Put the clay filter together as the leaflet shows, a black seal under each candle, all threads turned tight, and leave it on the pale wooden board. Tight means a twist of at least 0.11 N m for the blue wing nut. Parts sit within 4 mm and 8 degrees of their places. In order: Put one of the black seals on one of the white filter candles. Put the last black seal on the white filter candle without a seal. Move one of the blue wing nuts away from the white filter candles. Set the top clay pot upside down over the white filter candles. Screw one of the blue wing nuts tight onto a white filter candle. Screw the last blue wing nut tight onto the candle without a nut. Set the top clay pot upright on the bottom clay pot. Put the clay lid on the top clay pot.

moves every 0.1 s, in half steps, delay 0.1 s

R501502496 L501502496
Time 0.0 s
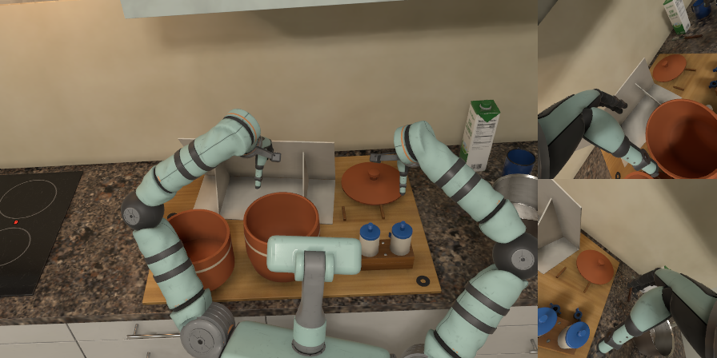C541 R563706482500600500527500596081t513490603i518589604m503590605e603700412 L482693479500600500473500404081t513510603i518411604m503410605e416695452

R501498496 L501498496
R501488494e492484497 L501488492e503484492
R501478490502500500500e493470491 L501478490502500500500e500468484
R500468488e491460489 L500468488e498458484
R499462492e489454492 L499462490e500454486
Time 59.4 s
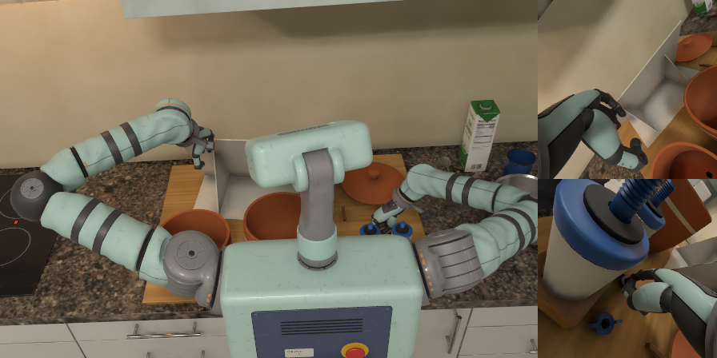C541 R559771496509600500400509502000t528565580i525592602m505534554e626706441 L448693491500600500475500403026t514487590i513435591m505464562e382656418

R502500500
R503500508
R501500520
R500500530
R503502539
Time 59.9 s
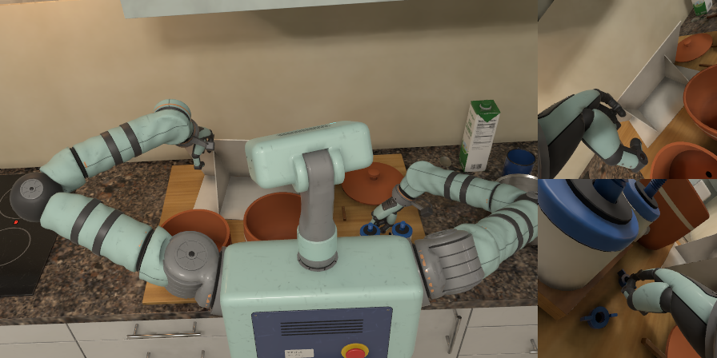C541 R559771501509600500400509501000t528565580i525592602m505534554e624707443 L448693491500600500475500403026t514487590i513435591m505464562e382656418

R504500543
R504500545
R502500545
R503500541
R503498535
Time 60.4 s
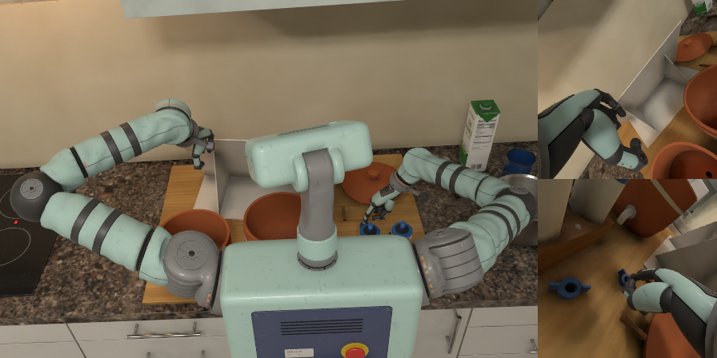C541 R560771515509600499400509501000t528565580i525592602m505534554e616709451 L448693491500600500475500403026t514487590i513435591m505464562e382656418

R503498525
R500498514
R500490502
R501482496
R501470496
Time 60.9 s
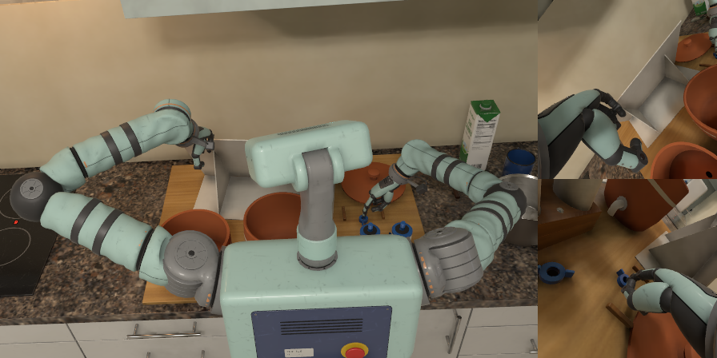C541 R560768519510600500400510502000t528565580i525592602m505534554e614708453 L448693491500600500475500403026t514487590i513435591m505464562e382656418

R499462494
R497466494
R497476494
R499488494
hold
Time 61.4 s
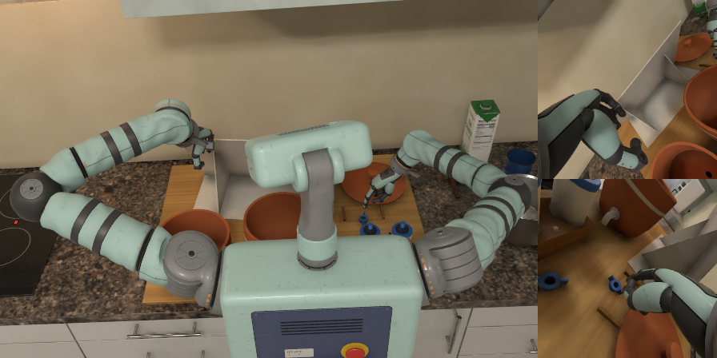C541 R560761519510600500400510502000t528565580i525592602m505534554e615704453 L448693491500600500475500403026t514487590i513435591m505464562e382656418

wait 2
Rt499495506i499500500m500499503
Rt497477519i496499501m500499518
Rt492448526i495498502m499522544
Rt489435519i495497502m499550547
Rt488447507i496497501m499550532
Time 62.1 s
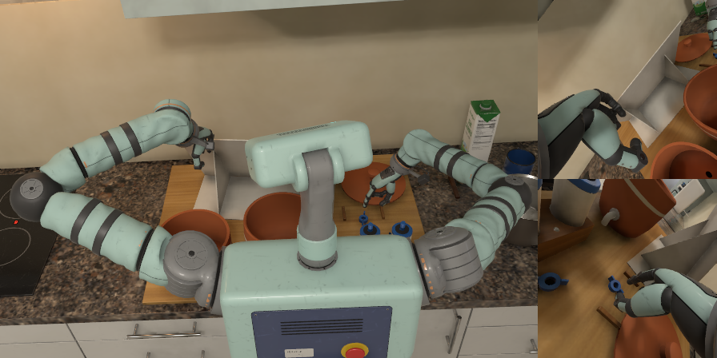C541 R560761519510600500400510502050t520513607i519590604m504561603e615704453 L448693491500600500475500403026t514487590i513435591m505464562e382656418

Rt491466498m500535510
Rm500519500
hold
Rt499497499
hold
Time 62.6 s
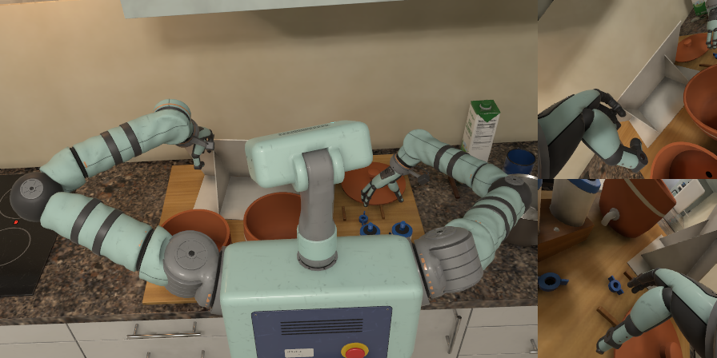C541 R560761519510600500400510502081t513490603i517589604m504590605e615704453 L448693491500600500475500403026t514487590i513435591m505464562e382656418

hold
R502498482500496502500t500502501i500493502m500497500
R507500465497490504500t500508501i500487501m500492500
R512504441493480505500t500512501i500484501m500488500
R515504421491474507500t500512501i500488500m500488500
R520508414489472509500i500489500m500488500e500510498
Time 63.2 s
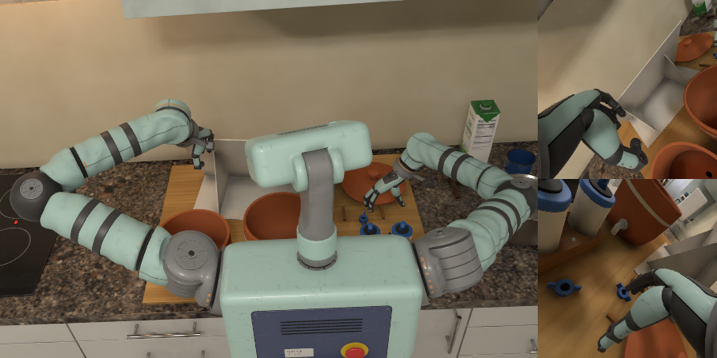C541 R562761510507600497401507490068t513497604i517575605m504580605e621705448 L448693491500600500475500403026t514487590i513435591m505464562e382656418

R521514416489472509500t500506499i500495500m500488500
R514512439491478505500t500503498i500495500m500489500
R509508467496488501500t500507499i500496500m500495500
R504504484498496502500t500502500i500499500m500499500
R501502492t500504500i500496500m500498500
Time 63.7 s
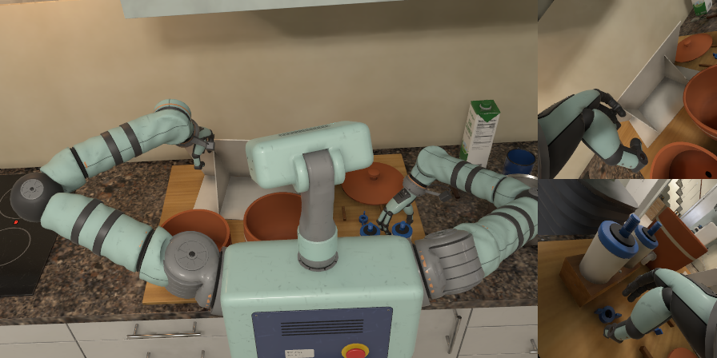C541 R566763494503600492404500471045t513509605i517565605m504566605e625705442 L448693491500600500475500403026t514487590i513435591m505464562e382656418

Ri500499500
Rt500505500
Rt500501500
R501504496t500504500i500497500m500498500
R501512496i501500500m499500500
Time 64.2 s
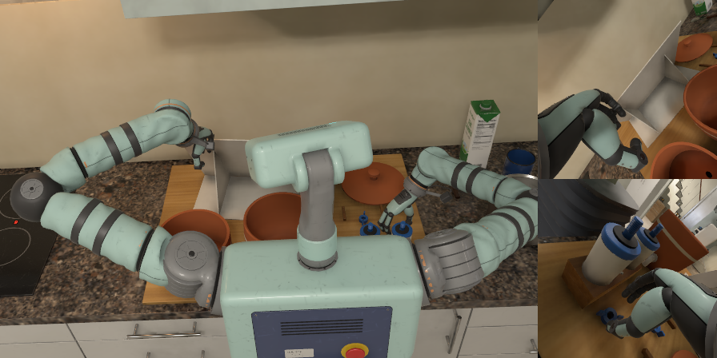C541 R566764494503600491404500471039t513512605i517564605m504564605e625705442 L448693491500600500475500403026t514487590i513435591m505464562e382656418

R501520496498500500500t500504500i500498500m500499500
R500528498t499501500i500501500m500501500
R498530498i500501500
R501528496
R501522494
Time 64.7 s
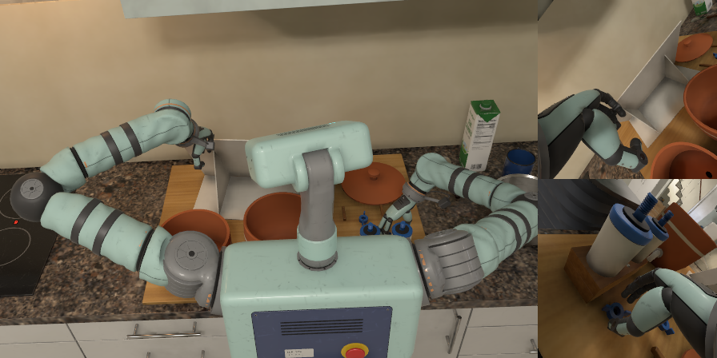C541 R566770494503599490404500471037t512514605i518564605m503564605e623709443 L448693491500600500475500403026t514487590i513435591m505464562e382656418

R501516494
R501510496
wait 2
Rt500503500i500497500m500498500
Rt500505500i500495500m500495500
Rt500505500i500495500
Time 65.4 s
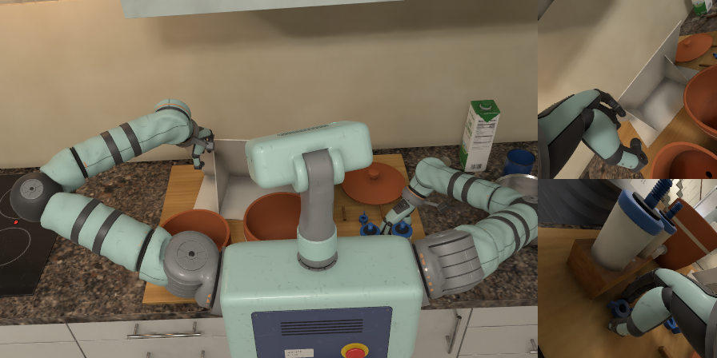C541 R566773494503599490404500471033t512516605i518562605m504563605e623710443 L448693491500600500475500403026t514487590i513435591m505464562e382656418

Rt500505500i500495500m500495500
Rt500505500i500495500m500495500
Rt500505500i500495500m500495500
Rt500505500i500494500m500495500
Rt500500499i500499500m500495500
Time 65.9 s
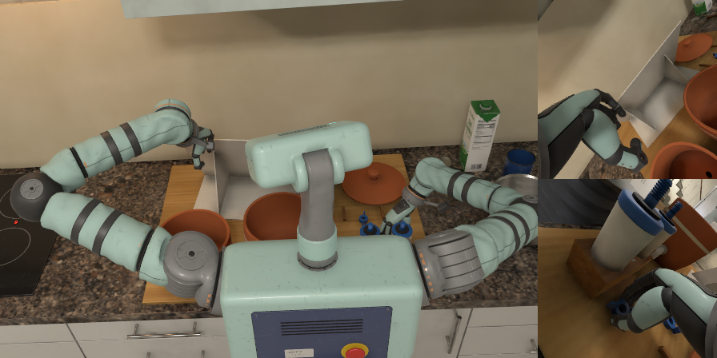C541 R566773494503599490404500471022t512521605i518556606m504556605e623710443 L448693491500600500475500403026t514487590i513435591m505464562e382656418

Rt500502499i500498499m500499499
Rt501509498i500494498m500499499
Rt502516496i499491497m500498498
Rt502519495i499488497m500495499
Rm500495498
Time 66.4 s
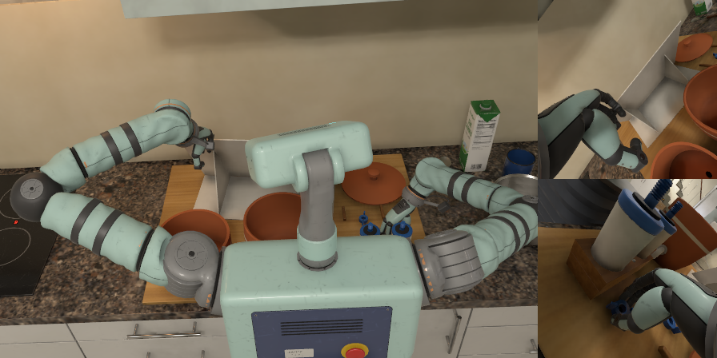C541 R566773494503599490404500471020t513523604i518555605m504555605e623710443 L448693491500600500475500403026t514487590i513435591m505464562e382656418

R499498496i500488496
R501494496t501511497i500491497m500496498
R501488496m500496499
R501484496t501512497i499493498
R501480496
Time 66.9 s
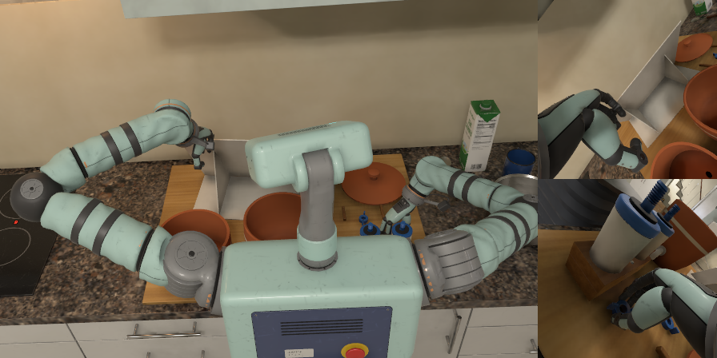C541 R566770494503599490404500471019t513523604i518554605m503555605e624709443 L448693491500600500475500403026t514487590i513435591m505464562e382656418

R501476494
R499480494
R501486496
hold
R501498496
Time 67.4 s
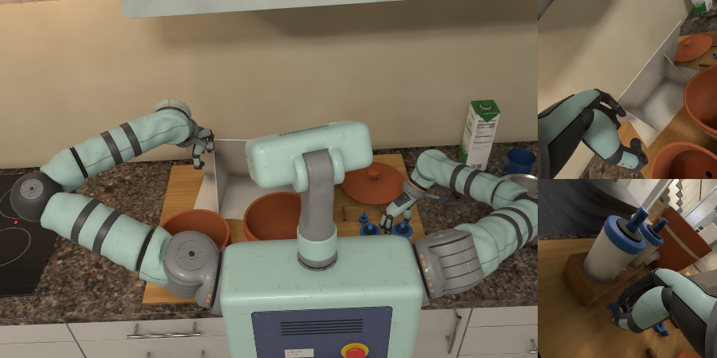C541 R566765494503599490404500471019t513523605i518554605m503555605e624706443 L448693491500600500475500403026t514487590i513435591m505464562e382656418

hold
hold
R506502503500508500500
R513502512500516500500
R520504519500526500500
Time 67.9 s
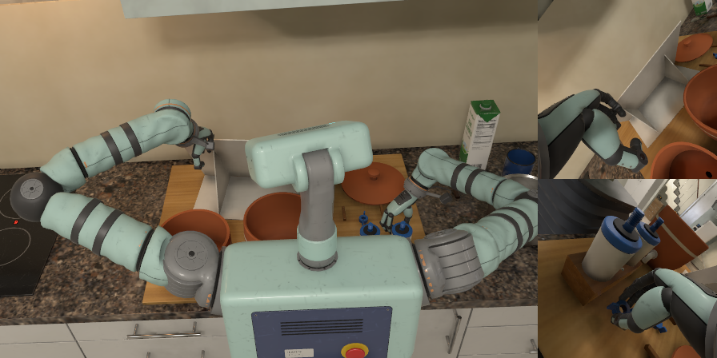C541 R567765497502599490402500479019t513523605i518554605m503555605e625706442 L448693491500600500475500403026t514487590i513435591m505464562e382656418

R523504525500534500500
R527504528500536500500
R529502528500536500500
R527502528502536500500
R525504528502534500500
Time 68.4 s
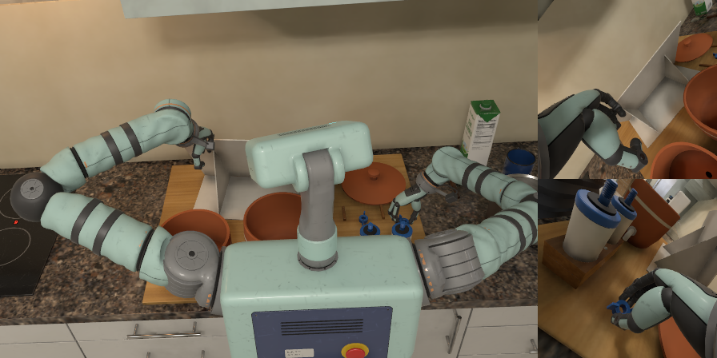C541 R574766505498599489401500510019t513523604i518554605m503555605e627706440 L448693491500600500475500403026t514487590i513435591m505464562e382656418

R521510523500530502500
R516516516500524502500
R509524505502514500500
R502528498
R501522496e465522538
